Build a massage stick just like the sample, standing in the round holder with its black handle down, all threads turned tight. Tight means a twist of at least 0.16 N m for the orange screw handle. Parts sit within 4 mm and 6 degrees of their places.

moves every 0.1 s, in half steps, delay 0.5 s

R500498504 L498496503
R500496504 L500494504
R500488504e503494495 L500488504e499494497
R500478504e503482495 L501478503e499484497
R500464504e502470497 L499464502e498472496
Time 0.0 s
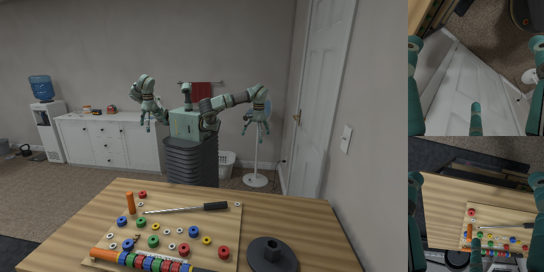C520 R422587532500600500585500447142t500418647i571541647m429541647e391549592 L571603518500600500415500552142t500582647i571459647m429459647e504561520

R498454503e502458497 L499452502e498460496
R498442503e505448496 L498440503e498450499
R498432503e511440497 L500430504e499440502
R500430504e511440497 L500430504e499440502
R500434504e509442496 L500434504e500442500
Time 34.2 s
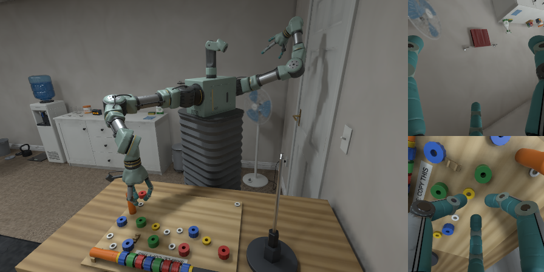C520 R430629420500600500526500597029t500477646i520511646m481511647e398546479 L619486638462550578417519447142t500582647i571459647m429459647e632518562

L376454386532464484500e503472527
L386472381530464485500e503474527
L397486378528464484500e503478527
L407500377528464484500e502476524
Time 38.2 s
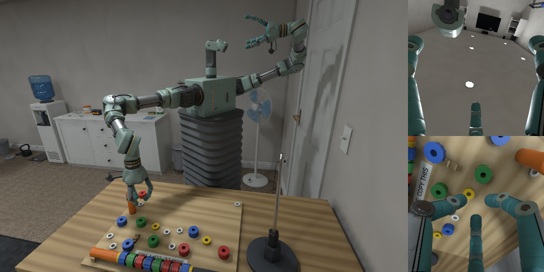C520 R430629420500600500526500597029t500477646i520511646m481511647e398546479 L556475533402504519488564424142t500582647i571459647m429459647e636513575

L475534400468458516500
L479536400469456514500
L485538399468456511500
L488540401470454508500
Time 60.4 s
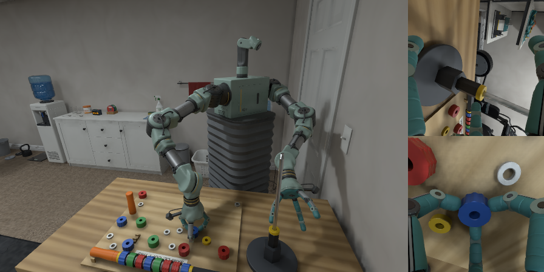C520 R483663408500600500512500599037t500471633i522512633m478512633e448565452 L573632387490550414544425451142t500582647i571459647m429459647e617571483

R500456496m507496497
R510420490
R524390486
R541370477
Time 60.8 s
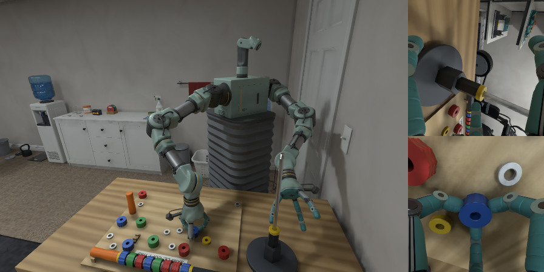C520 R483663408500600500512500599035t500473632i522513632m479512632e448566452 L573632387490550414544425451142t500582647i571459647m429459647e617571483

R553364473502498501500 L499502495
R561362471502496501500e509452484 L500482493
R564362470e517452480 L500456493
R565362468500496500500e520450477 L500426493
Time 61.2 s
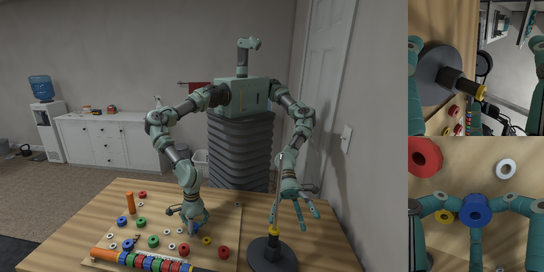C520 R484655408500600500512500599035t500473632i522513632m479512632e447563453 L573632387490550414544425451142t500582647i571459647m429459647e617571483

R564362470501496498500 L499404495
R565362471501494498500 L499394495
R564362470 L499388495
R565362468502494501500t500506497i492496496m507497497 L499388495
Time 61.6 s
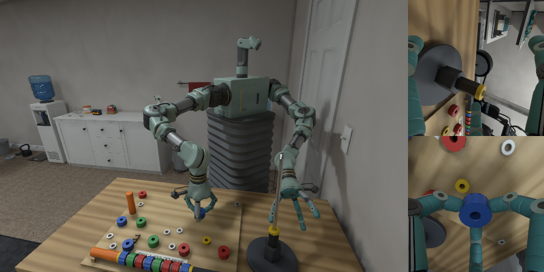C520 R492634405500600500511500599035t500473633i522513632m479512632e446557452 L573631387490550414545425451142t500582647i571459647m429459647e617571483

R565362468 L500388496e533398503
R565360468502496501500 L500388496e532394509
R566360469500496500500 L500388496
R566362469500496500500 L499388495
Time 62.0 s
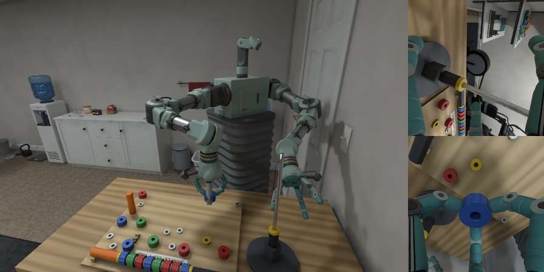C520 R503609400500600500508500600035t500473633i522513632m479512632e452548446 L573614387490550414545425451142t500582647i571459647m429459647e622557481

R566362469500496500500 L498392492
R573366466500496500500 L496404486
R582374462500496500500 L498424480
R598394455500496500500 L495446472
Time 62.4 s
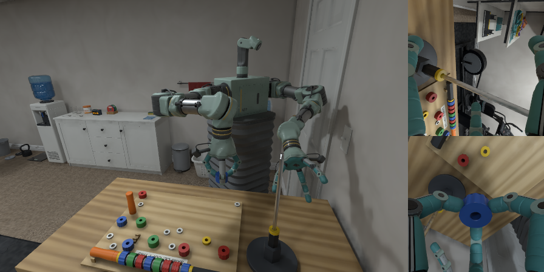C520 R512590396500600500507500600035t500474632i522513632m479513632e459541442 L573598387490550414544425451142t500582647i571459647m429459647e624546481

R613420448500496500500 L497464466
R620456445 L496480470
R616488447
R599514453500498500500
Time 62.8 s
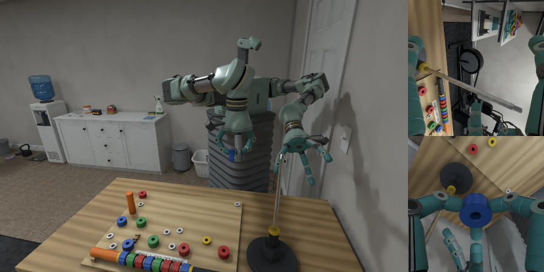C520 R523569392500600500504500600035t500474632i522513632m479513632e471529437 L573581387490550414545425451142t500582647i571459647m429459647e624533482

R575528463
R546528473
hold
hold
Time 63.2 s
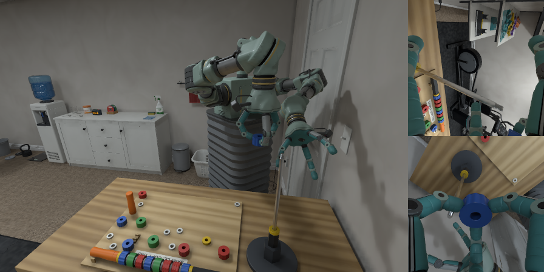C520 R542556384500600500502500600035t500474632i522513632m479513632e498518433 L573575383490551414545425451142t500582647i571459647m429459647e620528483

hold
hold
hold
R506510494
